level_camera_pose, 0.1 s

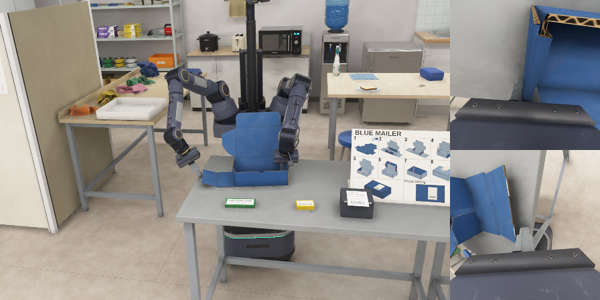R -169 894 1843, 47 88 -1, -88 47 1, 0. L 242 888 1830, -1 91 42, -100 -1 0, 10. Base. Camera 912, -2 39 92, 100 5 0
R458724711547588499412547501000 L561722708499591542400499500010 B500500500

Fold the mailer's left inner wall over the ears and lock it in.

R459723711550587499413550501000 L561724709500588547400499501009
